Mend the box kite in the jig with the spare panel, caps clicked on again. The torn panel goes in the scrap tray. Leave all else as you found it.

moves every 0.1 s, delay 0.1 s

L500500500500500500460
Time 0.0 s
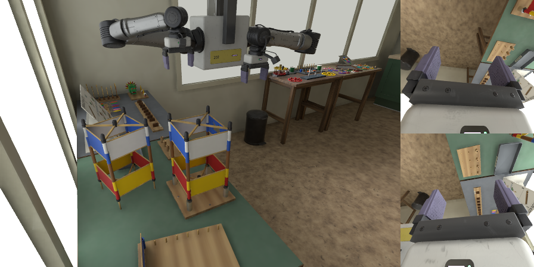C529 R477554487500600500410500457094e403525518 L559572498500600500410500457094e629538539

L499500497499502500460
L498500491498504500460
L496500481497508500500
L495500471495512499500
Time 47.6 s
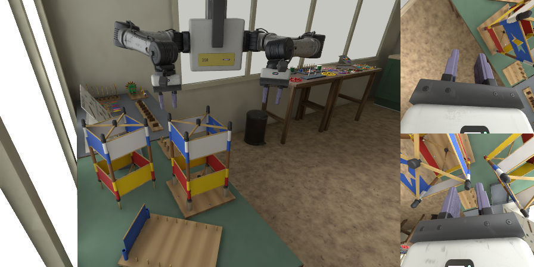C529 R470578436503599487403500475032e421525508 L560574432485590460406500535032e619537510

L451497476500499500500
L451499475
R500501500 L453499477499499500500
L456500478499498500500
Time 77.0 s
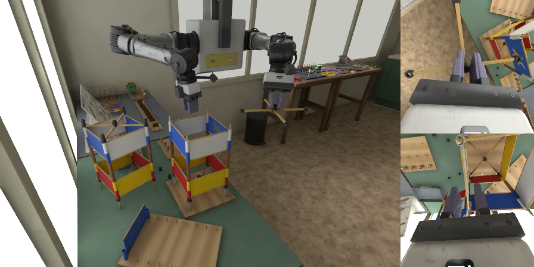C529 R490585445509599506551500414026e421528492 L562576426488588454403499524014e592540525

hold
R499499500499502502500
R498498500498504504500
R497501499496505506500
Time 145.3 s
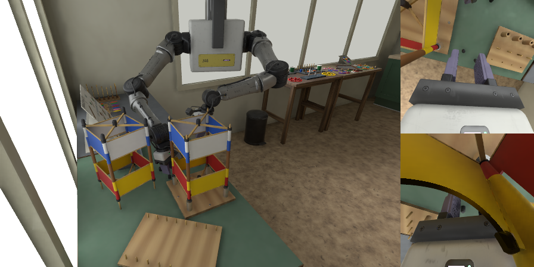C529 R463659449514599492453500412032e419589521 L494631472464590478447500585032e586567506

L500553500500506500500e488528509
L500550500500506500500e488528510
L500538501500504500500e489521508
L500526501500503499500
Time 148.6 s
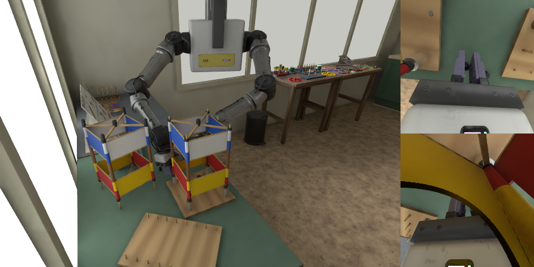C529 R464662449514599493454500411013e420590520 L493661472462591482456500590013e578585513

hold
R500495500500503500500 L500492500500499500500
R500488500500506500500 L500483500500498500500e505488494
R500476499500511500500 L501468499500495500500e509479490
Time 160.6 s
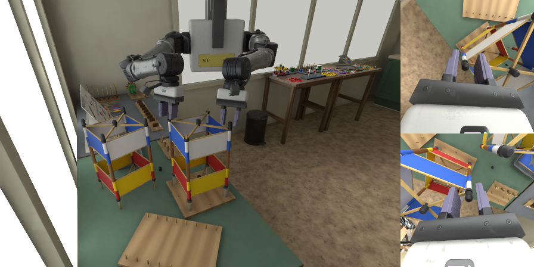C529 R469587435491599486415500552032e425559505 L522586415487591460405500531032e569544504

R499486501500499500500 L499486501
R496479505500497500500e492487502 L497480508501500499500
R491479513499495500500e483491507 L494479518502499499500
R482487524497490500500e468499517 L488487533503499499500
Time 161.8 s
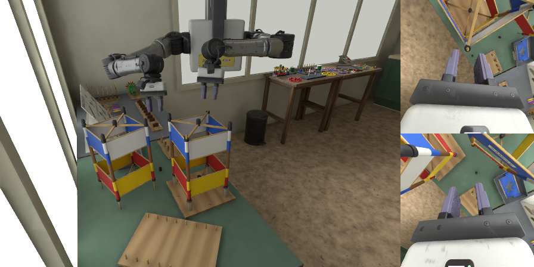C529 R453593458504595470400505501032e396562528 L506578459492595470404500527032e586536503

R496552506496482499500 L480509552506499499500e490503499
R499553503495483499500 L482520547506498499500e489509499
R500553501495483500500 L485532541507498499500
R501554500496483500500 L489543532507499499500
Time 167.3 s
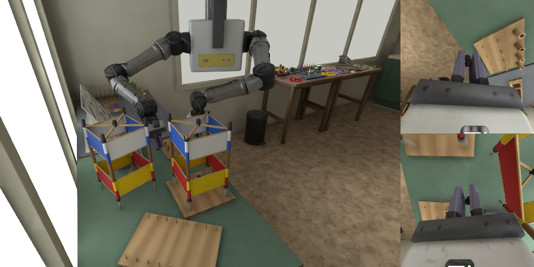C529 R452636461528588462420499440012e391577541 L496638490499600500404499527013e573570507

R500445500500506500500 L500444500500506500500
R500445499500506500500 L500445499501506500500
R501445498500507500500e497480495 L501444498501506500500
R502445494500507500500e500479491 L502444495500505500500
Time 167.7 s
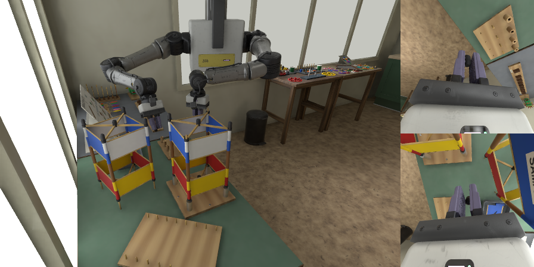C529 R452609460524588459414499449012e388568541 L496611490500600501407499536013e576557504

R505447490500507500500 L503446489500506500500
R509448485500507500500 L504449484500507500500
R514454476500508500500 L507454474500508500500
R518462467500509500500 L510461464500508500500
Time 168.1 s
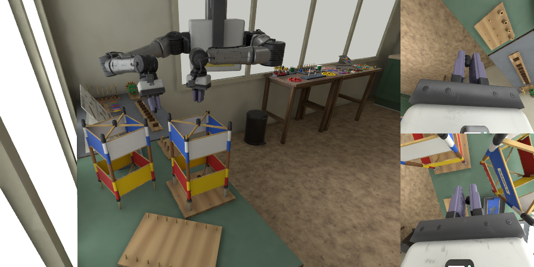C529 R455587455519588457409499458012e389561535 L497588484499600501411499545013e577544503

R523474460500509500500 L513474455500508500500e496484501
R526485455500508500500 L515487450500508500500e492490501
R528495453500508500500 L515496451499507500500
R527498452499507500500 L513501456499505500500
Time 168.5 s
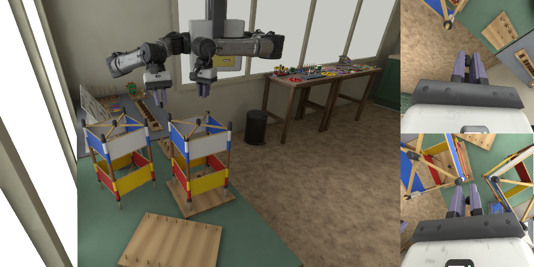C529 R465577438514589456405500470012e404558519 L503578465499600502417499556013e575537504

R528499452499507500500e547491469 L508507470499503500500
R527499452499507500500 L504511484
R527499452499506500500 L501509494
R528500452499506500500
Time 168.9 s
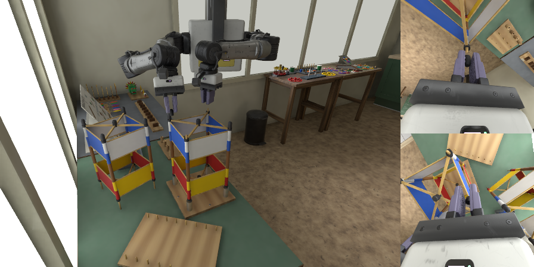C529 R476576417509588454402500480012e424555505 L506581453499600501419499559013e570538504

R525500457499506501500
R521501463499505501500
R515505473499504500500
R508509484
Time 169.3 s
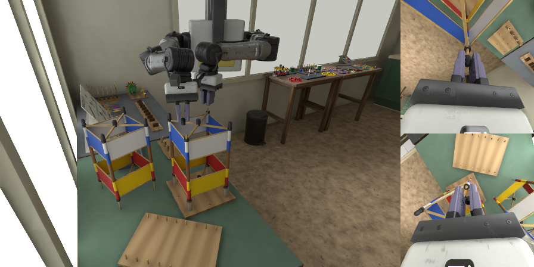C529 R487576400506589454401500488012e450549496 L506581453499600500419499559013e570539504

R502510492
hold
hold
R500501500
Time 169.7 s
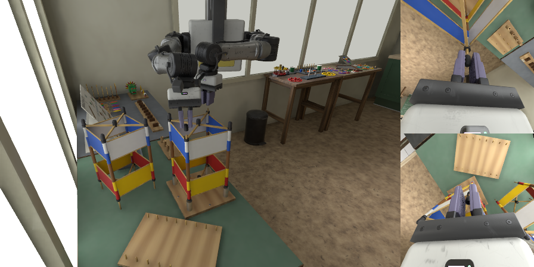C529 R488578397505588453401500489012e460547496 L506581453499600500419499559013e570539504

R500505498500501500500 L501504500500501499500
R499510497 L501509500
R500512497 L501511500499501499500
R500511499 L500510500
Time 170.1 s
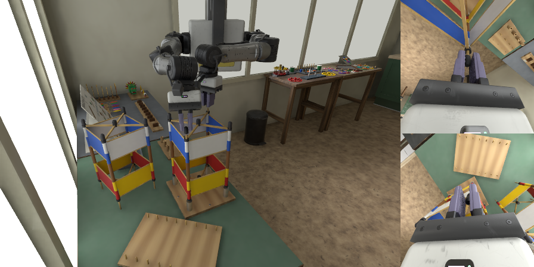C529 R488580396505588453400500490012e461548495 L506583453500600501420500559013e570540504

R500509500 L500508500
R499508500 L500507500
R500505499 L500504500
hold
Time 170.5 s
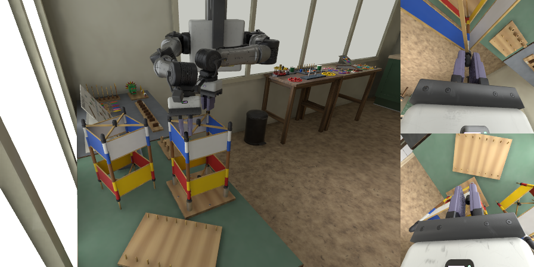C529 R488585396505588453400500490012e462550496 L506587453501600500420501560013e570542504

R500501500
hold
hold
hold
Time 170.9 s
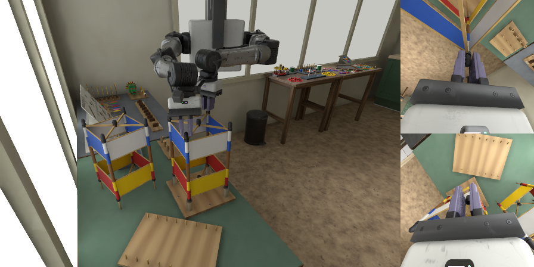C529 R488585396505588453400500490012e462550496 L506587453501600500420501560013e570542504

R500504500 L500504501
R500508499 L500508501
R500511499 L501511501
R500513500 L501514502501500500500
R500515501 L501516504
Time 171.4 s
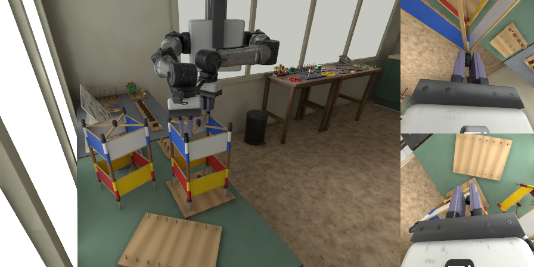C529 R488585395505588453400500490012e463550496 L506587453500600499420501560013e571542504

R500516502 L501517505
hold
hold
R499511505 L501509505
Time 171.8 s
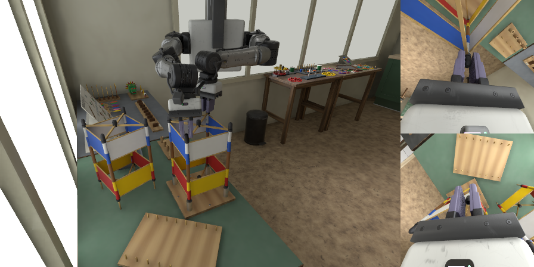C529 R488585394505588453401500490012e464550496 L506588452500600499420501560013e570543504

R499507506501501501500 L501504505
R499503505e500501500 L501500505e501495500
R499499504e496498500 L501496503
R500497502500500500500e494495500 L501494501
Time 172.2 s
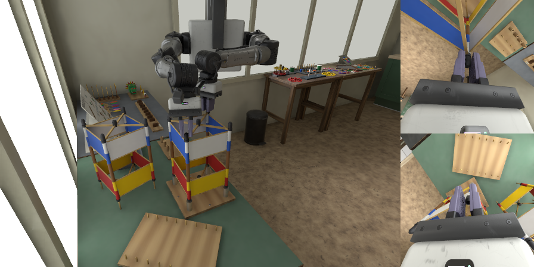C529 R488585395504588453400500491012e463550496 L506588453500600500420500560013e570543504

R499495500e498497500 L500494500
Re501499500 L500496499
hold
hold
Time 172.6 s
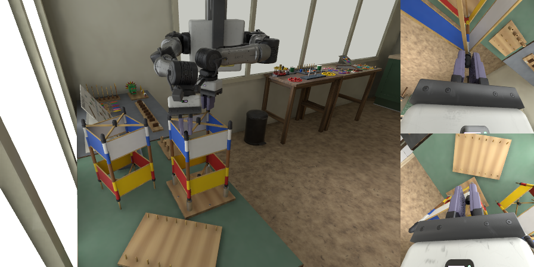C529 R488584396504588453400500491012e462549496 L506586453500600500420500560013e570541504

hold
R500503500 L500503500
R500505500500500500520 L501505500500500500519
R500504500 L501504500
L500502500
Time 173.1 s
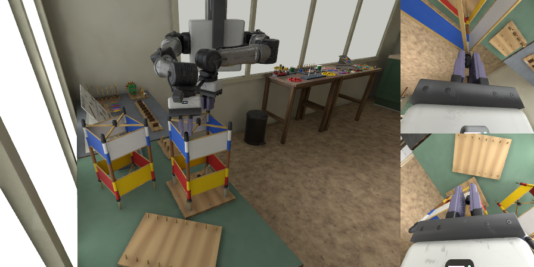C529 R488585396504588453400500491012e462550496 L506587453500600500420500560013e570542504

hold
hold
hold
hold
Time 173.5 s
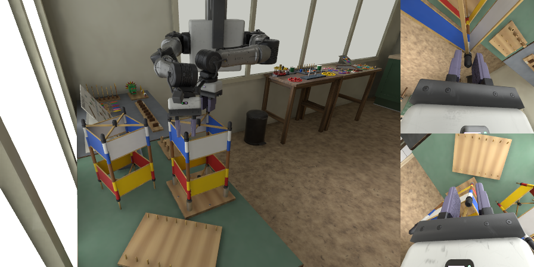C529 R488585396504588453400500491032e462550496 L506587453500600500420500560028e570542504

hold
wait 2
R500494500 L500492500
R500487501 L501484501
R502478505501499500500 L508476502499499500500
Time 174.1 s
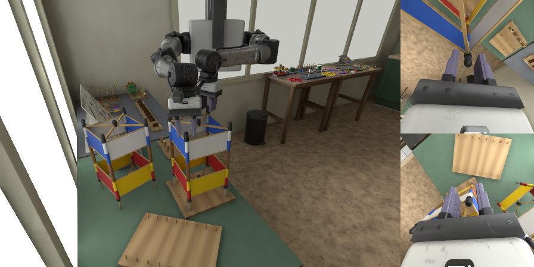C529 R488585396504588453400500491032e462549496 L506586454500600500420500560032e570541504

R503475512502497501500 L518474504498499501500
R507480527505494502500 L535481508496498502500
R511490542508490503500e464503504 L548491512495496503500e564494504
R512496551510488504500 L555496515494495504500
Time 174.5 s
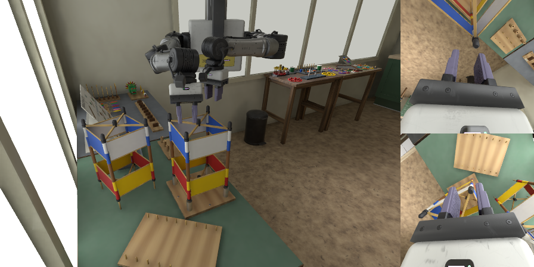C529 R489576399505589455401499488032e455547496 L511577455499600498419501559032e582537503

R512497554511488504500 L556496515494496504500
R513497553511488504500 L555496515495496504500
R513496553511488504500 L555496514495496504500e561499522
R513496554511488504500 L555496514494496503500
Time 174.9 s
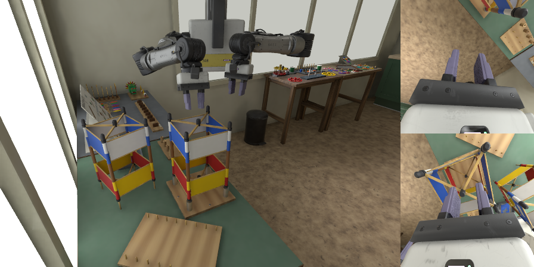C529 R494573421506595468404496471032e442550498 L534575460494599488416502554032e611536508

R513496554511488504500 L556496515494496503500
R513496553511487504500e489493503 L555495515494496504500
R512496552511487504500e487480503 L555496514495495504500
R511495550510489504500e489472502 L552495513495496503500
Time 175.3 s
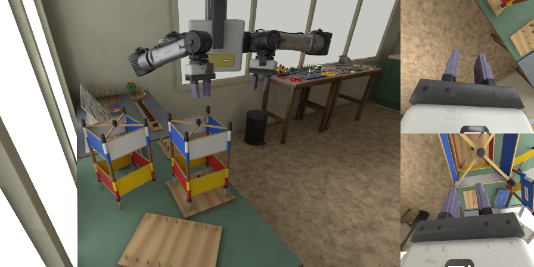C529 R500571446504599485412496452032e436550500 L561572467489597477412501548032e635537521

R510496545509490504500e494476502 L548496512495496503500
R508497534507492503500e498480501 L536497509496497502500
R505499521505495501500e498486501 L523499506498498501500
R502499509503498500500e499489501 L510498502
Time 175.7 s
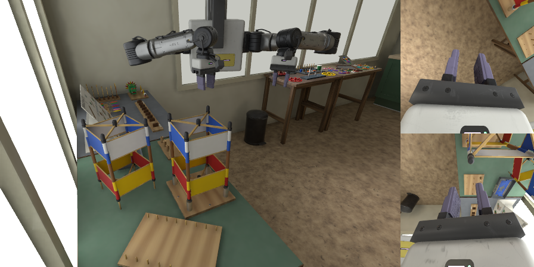C529 R505569465500600497421498439032e433540501 L581571472486594470409500542032e652538535

Re500496500
R500500500 L500501500
hold
R500501500
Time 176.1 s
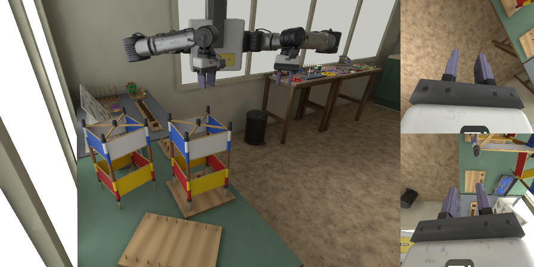C529 R505569467500600500422500438032e432537501 L584570473486594469409500542032e653538538

hold
B500500498
B500500493
B500500484
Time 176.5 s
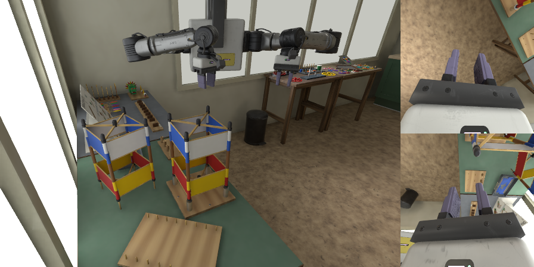C529 R505569467500600500422500438032e432538501 L583571473486594469409500542032e653538537

B500500475
B500500467
B500500460
B500500452
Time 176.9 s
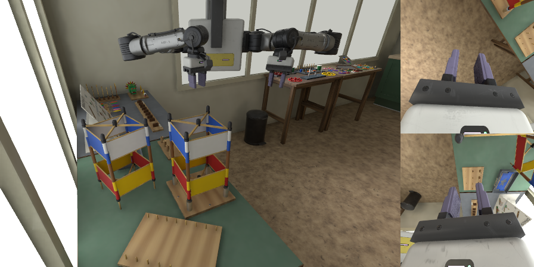C529 R494569469500600500417500444032e425538507 L572570468484594470413500549032e649538529

B500500445
B500500439
B500500433
B500500429
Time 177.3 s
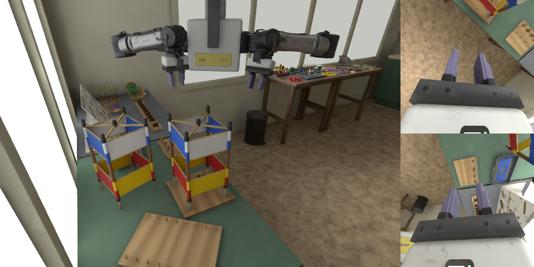C529 R475569474500600500410500457032e411538524 L552570462480594473421500561032e635538509

B500500424
B500500421
B500500418
B500500417
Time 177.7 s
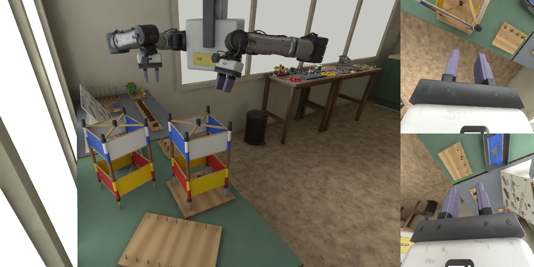C529 R447569488500600500402500478032e396538551 L520570459474594478437500577032e611538486

B500500416
B500500417
B500500418
B500500419
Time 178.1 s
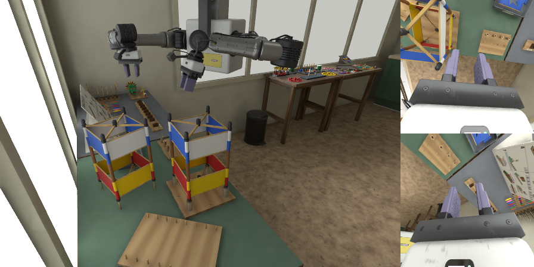C529 R418569513500600500400500506032e387538583 L480571465469594486461500592032e580538468

B500500422
B500500426
B500500430
B500500435
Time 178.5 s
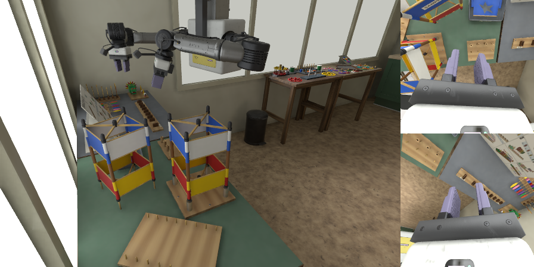C529 R400569539500600500404500529032e386538615 L450571478467594494483500598032e546538458

B500500441
B500500448
B500500455
B500500462
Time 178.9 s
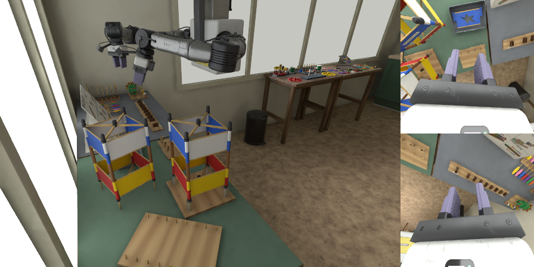C529 R391569561500600500411500545032e391538639 L429571492466594500500500600032e520538456

B500500470
B500500479
B500500487
hold
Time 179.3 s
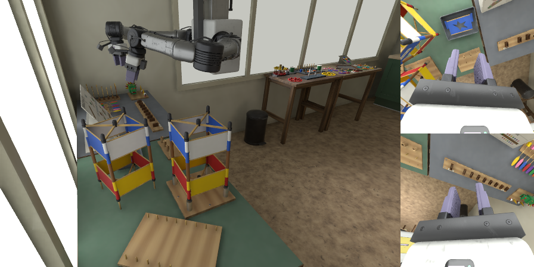C529 R388569572500600500415500552032e395538651 L421571500466594502508500600032e506538457

hold
hold
hold
hold
L504500494
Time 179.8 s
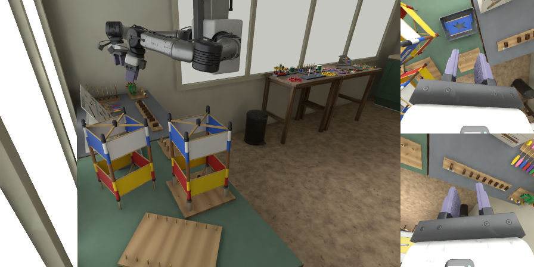C529 R388569572500600500415500552032e395538652 L420571501466594502508500600032e505538457

L510500485
L518499473500501501500
L525499462
L529499455500502501500
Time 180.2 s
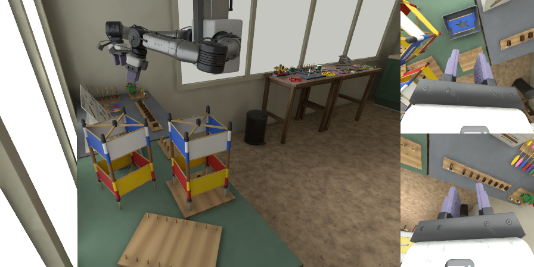C529 R388569572500600500415500552032e395538652 L424570494466594503509500600032e512539455

L530500453500502502500
L531500453
L531499453501501501500
L531499452501502501500e543500501
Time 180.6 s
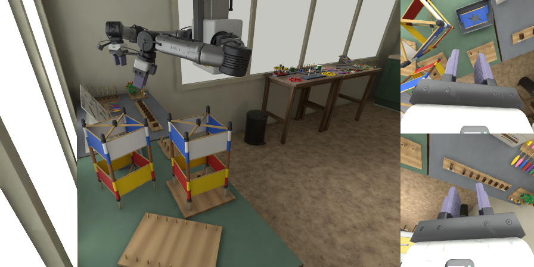C529 R388569572500600500415500552032e395538652 L437570475463593504511501599032e532541452

L531499452500502502500e540497503
L531499452e536498504
L531499452500501501500e531502504
L531500453500501501500e527502505
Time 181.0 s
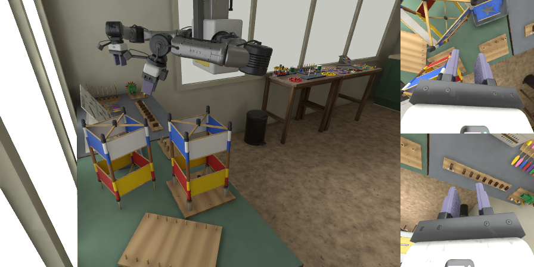C529 R388569572500600500415500552032e395538652 L450570454461592505514500599032e549540452

L531500453500501501500
L531501453500501501500
L532502453500501501500
L532503453500501501500
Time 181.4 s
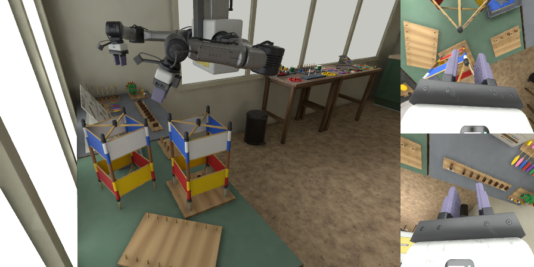C529 R388569572500600500415500552032e395538652 L462569436460592506515500599032e559541454

L532504453500501501500
L532505454500502501500
L533507455500502501500
L533510455500501502500
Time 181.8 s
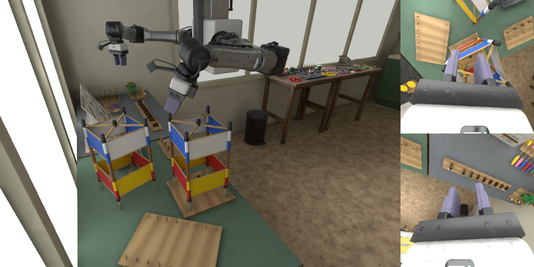C529 R388569572500600500415500552032e395538652 L477571413459591508518499598032e563541455

L533512456499501502500
L534515457499502501500
L534517459500502501500
L532521463500502502500
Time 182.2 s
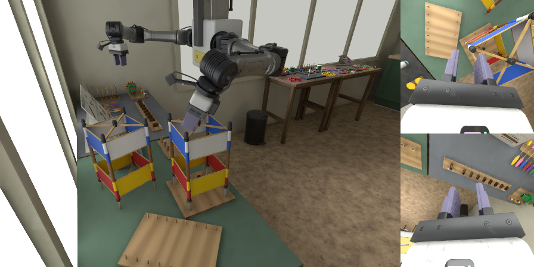C529 R388569572500600500415500552032e395538652 L492576394456590509520500598032e561542455

L529522467
L521519477500501501500
L513514487
L505507494
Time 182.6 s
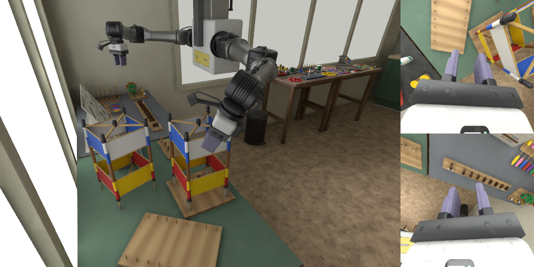C529 R388569572500600500415500552032e395538652 L504585380454588511523500597032e552544453

L501502498
hold
hold
hold
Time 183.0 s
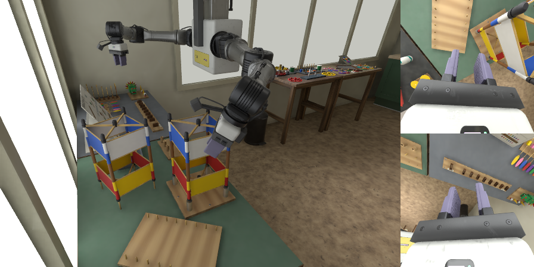C529 R388569572500600500415500552032e395538652 L506586379454588511523500597032e549545452

R500502500 L500502500
R500506500e500506500 L500506500e501503500
R500511500e500512500 L500511500e501509500
R500515500e500516500 L500515500e500515500
R500518500e500519500 L500518500e500519500
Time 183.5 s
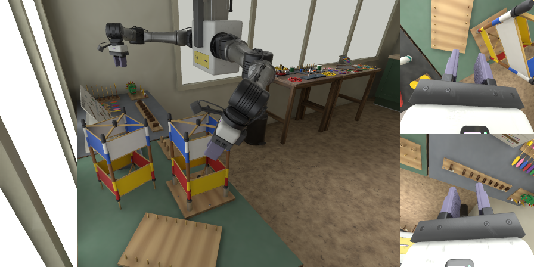C529 R388572572500600500415500552032e395540652 L506589379454588511523500597032e549547452

R500522500e500522500 L500522500e500522500
R500526500e500525500 L500526500e500524500
R500529500e500526501 L500529501e500525500
R500526500e500524501 L500525500e500523500
